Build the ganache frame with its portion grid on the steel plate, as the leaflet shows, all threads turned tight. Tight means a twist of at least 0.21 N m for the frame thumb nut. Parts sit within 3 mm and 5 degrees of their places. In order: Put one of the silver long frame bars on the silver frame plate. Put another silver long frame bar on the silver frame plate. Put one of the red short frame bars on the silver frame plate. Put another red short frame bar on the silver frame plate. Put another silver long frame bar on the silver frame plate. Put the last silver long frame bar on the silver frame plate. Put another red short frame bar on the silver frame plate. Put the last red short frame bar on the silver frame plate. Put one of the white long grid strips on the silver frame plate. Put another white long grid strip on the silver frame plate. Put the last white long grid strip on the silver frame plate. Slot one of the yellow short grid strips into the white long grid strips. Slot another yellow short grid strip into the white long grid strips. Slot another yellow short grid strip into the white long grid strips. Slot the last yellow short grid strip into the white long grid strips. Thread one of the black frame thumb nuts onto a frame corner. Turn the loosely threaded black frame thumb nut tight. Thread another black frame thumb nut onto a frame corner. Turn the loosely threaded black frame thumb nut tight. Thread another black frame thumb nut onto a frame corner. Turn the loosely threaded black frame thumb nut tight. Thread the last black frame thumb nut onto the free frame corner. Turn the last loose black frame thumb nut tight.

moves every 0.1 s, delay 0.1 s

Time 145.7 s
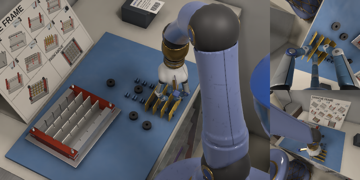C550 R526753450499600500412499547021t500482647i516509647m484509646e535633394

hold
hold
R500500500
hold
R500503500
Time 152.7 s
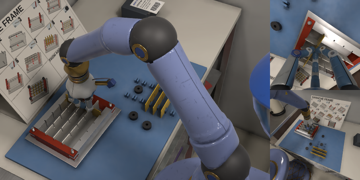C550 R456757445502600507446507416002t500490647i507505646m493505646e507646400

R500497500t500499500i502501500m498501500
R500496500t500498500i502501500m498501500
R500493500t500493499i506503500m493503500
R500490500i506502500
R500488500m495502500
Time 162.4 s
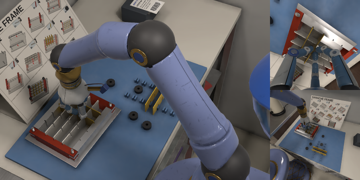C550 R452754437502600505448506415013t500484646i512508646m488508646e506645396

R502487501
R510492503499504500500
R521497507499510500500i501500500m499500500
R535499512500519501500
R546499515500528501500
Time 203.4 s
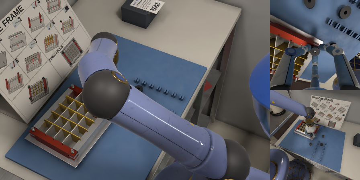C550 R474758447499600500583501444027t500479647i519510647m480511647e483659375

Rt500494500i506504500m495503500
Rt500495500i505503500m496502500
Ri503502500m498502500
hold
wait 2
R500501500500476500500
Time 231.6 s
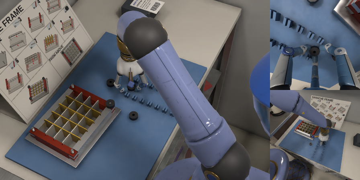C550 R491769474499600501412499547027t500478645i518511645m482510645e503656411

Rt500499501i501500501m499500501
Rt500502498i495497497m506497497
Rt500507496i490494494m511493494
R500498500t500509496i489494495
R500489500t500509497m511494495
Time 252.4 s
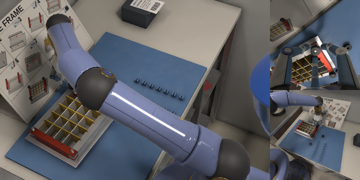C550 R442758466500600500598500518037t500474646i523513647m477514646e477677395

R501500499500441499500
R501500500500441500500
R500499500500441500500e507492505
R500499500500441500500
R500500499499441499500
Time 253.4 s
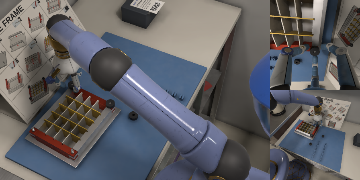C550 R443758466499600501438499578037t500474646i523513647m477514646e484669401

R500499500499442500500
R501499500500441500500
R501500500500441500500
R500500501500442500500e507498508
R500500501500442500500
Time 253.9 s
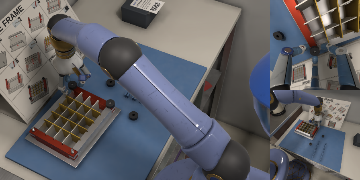C550 R443758467499600501404499471037t500474646i523513647m477514646e490665407

R500500500500442500500
R501500500500442500500
R500500500500442500500
R499500500500441500500t500503500i497498500m503498500
R499499500500441500500t500509500i492495500m508495500
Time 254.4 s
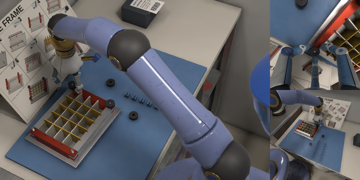C550 R443758467499600500469500405037t500474646i523513647m477514646e494664411

R500500499500448500500t500501500i498499500m502499500e506500506
R500500499500470500500t500504499i493496498m506496498
R499500499500490500500t500507497i491495495m509495495
hold
Rt500505498i493496497m505497498
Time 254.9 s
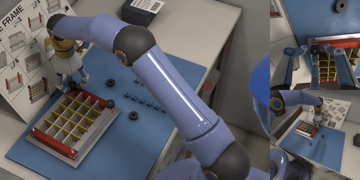C550 R443758467500600500538500408024t500479646i518510646m484510645e497665414

R500499499500508500500t500505498i493496497m505497498
R501499500500529500500i492495497
R501499500500549500500i492496496
R501499500500557500500t500507497i491496496m507496497
R501499500500559500500t500508497i490495495m508495496
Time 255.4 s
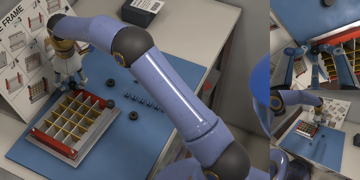C550 R443758467499600500501500400024t500479646i518510646m484510645e496665413

R501499500500559500500t500509496i488494494m510494495
R501499500500559500500e489502488
R501499499500559500500t500509496
R501498499500558500500m510493495
R501498499500558500500
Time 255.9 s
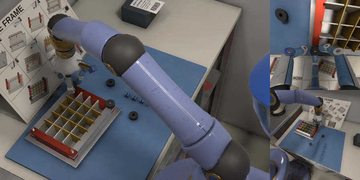C550 R443758467499600501407499462024t500479646i517510646m484510645e490666406

R500498499500559500500
R500499499500559500500i488497495m509490494
R500499500500559500500
R500499500500559500500e489508490
R500499499500559500500
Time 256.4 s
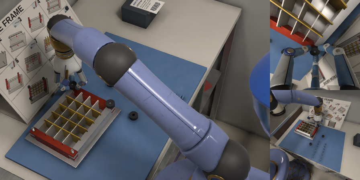C550 R443758466499600501416499555023t500480645i518508646m484512646e486668403

R500499499500559500500i487498495m509489494
R500499500500559500500
R500499500501559500500i486500495m509486494
R501499500501559500500i486502495m507483494
R500499499500559501500m503482494e491509491
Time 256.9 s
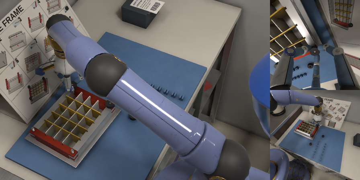C550 R442758467500600501519499598023t500480645i516508645m488516645e480673398

R501500498500555501500i489502496m502479494
R501500497500540500500
R499500498500527500500i491498496
R500500500500497500500
hold
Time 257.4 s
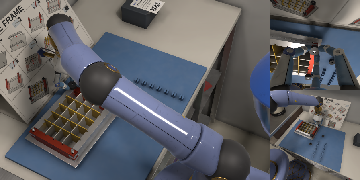C550 R443758467500600501579500561023t500479646i515510645m487515645e478675396

hold
Ri493498497
hold
hold
R500500498500506500500i494497497m505483494
R500500498500513500500
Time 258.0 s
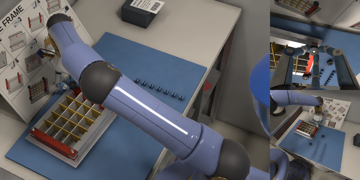C550 R443758467500600501575500567023t500478646i514510645m485513645e478675396

R500500498500517500500
R500500498500518500500t500511495
R499500498500518500500
R499500498500517500500
R499500498500513500500i492501497
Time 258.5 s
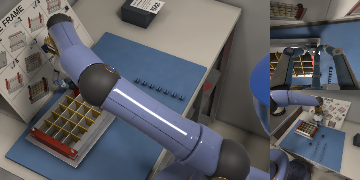C550 R443758467500600501592500540023t500479646i515508645m488515645e477676395

R499500497500509500500
R499500498500507500500
R499500499500506500500t500510496i493496497
R499500499500505500500
R499500500500505500500
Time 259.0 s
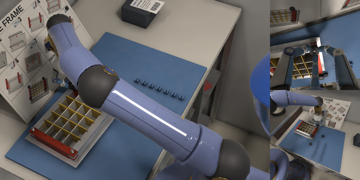C550 R443758467500600501596499528023t500479645i515511645m484511645e477676395

R499500500500504500500
hold
hold
R498500500500506500500
R498500500500513500500
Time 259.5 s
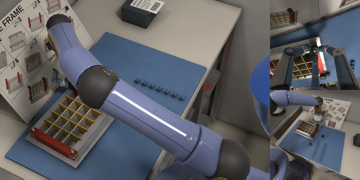C550 R443758467501600501598499521023t500479646i515510645m484511645e476677395

R499500500500516501500e497504498
R499500500500515501500
R499500500500509500500
R500500500500498500500
hold
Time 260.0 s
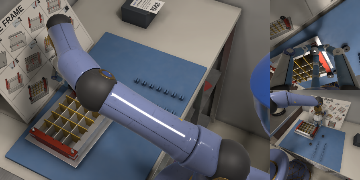C550 R443758466500600501600500504023t500479646i517509645m485513645e476678394

hold
hold
hold
R500500500500507500500
R500500500500512500500
R500500501500509500500
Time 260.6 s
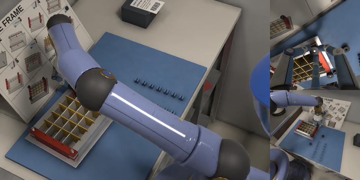C550 R443758466500600501600500498023t500479646i517508645m486512645e476678394

R500500500500499500500t500510496i490500497
R501500501500497500500i487499495m508491495
Ri487498495m509496496
hold
Ri488497495m510497496
Rt500507497i489497496m509497497
Rt500503498i495499498m504499498
Rt500499500i500501500m500499500
Rt500499500i501501500m499500500
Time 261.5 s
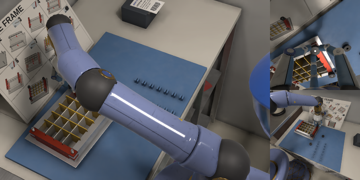C550 R443758466500600501600500499025t500479645i518510646m481505645e476678394

Rt500499500i501501500m499501500
Rt500498500i502501500m498502500
Rt500497500i503502500m497502500
Rt500497500i503502500m497502500
hold
Ri502501500m499503500
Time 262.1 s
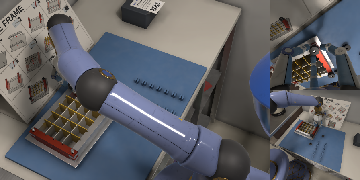C550 R443758466500600501600500499034t500474646i522512646m477507645e476678394

Rt500499500i502501500m499505501
Rt500498500m499505501
R500500499500499500500m499504501
R500500499500484500500t500499501i501501501
R500500500500462500500
R500500500499448500500
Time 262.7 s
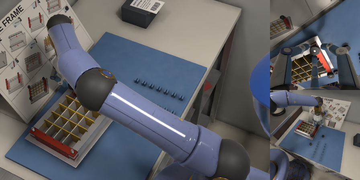C550 R443758466500600501599500515039t500472646i524514646m476513646e477676394

R500500500499444500500m500501501e506493505
R500499500500445500500
R500500499500445500500
R500500500500461500500
R501500500499483500500
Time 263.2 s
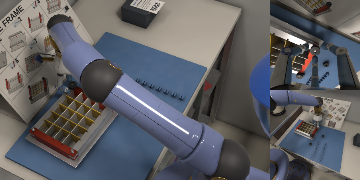C550 R443758466499600501542499591039t500472647i524514647m476514647e480672397

R500500500499496500500
R500499500
hold
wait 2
R499500500t500503500i497498500m503498500
Rt500509500i492495500m508495500
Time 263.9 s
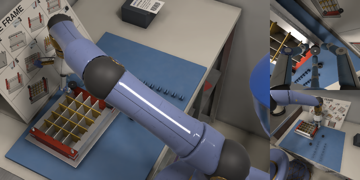C550 R443758466499600500535500594039t500472647i524514647m476514647e480672398

Rt500505499i496498499m503498499
R500499500t500505498i493496497m507496497
Rt500508497i489494495m511494495
hold
hold
R500499500501505500500
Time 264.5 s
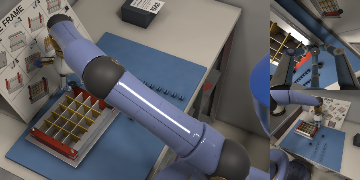C550 R443758466499600500535500594024t500481646i518510646m483510646e480672398

R500500500501510500500
R500500500500514500500
R500499500500517500500
R500499500500519500500
R500499500500519500500t500507497i487497495m508491495
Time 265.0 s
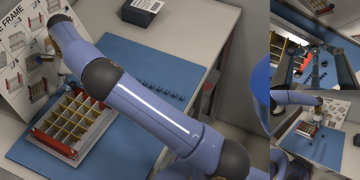C550 R443758466500600501555500584024t500481646i519508646m484512646e479673397

R500499500500519500500t500508496i485497494m509488494
R500499500501519500500t500510496i484497494m509486494
R500499500501519500500i485498494m508485494
R499499501500519500500m507484494
R500500501500520500500i483499493e496506497
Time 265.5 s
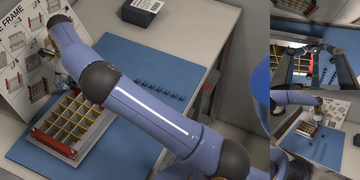C550 R443758466500600501582500557023t500481646i519507646m484510646e478675396

R501500501500520500500
R501500500500519500500t500510495i485501494m510488493
R501500500500519500500
R501500500501520500500i484503494m509486493
R501499500501520500500i483505495
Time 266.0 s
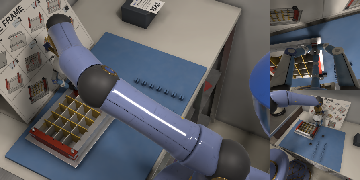C550 R443758466500600501597500526022t500481646i519505645m485513646e477677395

R501499500500520500500i483506495m508483493
R501500500500519500500
R501500500500519500500
R500499500500520500500
R499500500500520500500i488498495m504482494
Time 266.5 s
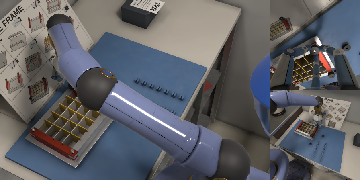C550 R443758466500600501600500491023t500479646i515511646m487514646e476678394

R499500500500520500500
R499499499500520500500i491498496
R498499499500518500500i495495497e497505496
R498500499500511500500i498494498
hold
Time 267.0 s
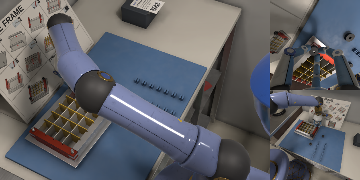C550 R443758466501600500592499462022t500479646i512513645m485512646e475680393

Rt500513495i495493497
hold
R498500500500502500500
R499500500500508500500t500512495i495492497
R499500500501513500500
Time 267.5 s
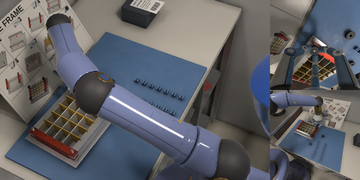C550 R443758466501600500590499456022t500479646i514512645m484510646e474680393

R499500501501516500500
R499500501500518500500
R499500501500519501500
R499500502500518501500
R500500502500518500500
